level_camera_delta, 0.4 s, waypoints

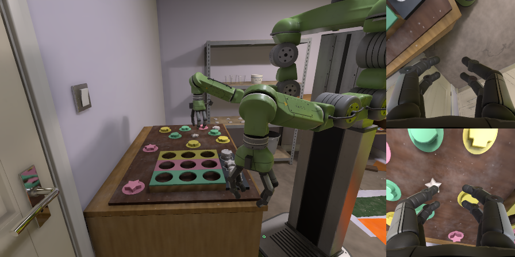R 23 352 1083, 0 100 -1, 34 -1 -94, 45, tips 18 -31 146, 18 31 147, -18 31 147, -18 -31 146. L 150 351 447, 0 100 0, 82 0 -57, 41, tips 19 29 146, 18 -29 147, -18 -30 147, -18 29 147. Base. Camera 456, -1 33 95, 100 3 0

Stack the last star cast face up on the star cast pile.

R479534553501500501501t500500500i500500500m500499500r500500500 L500500500500500500499t500500500i500500500m500500500r500500500 B500500500
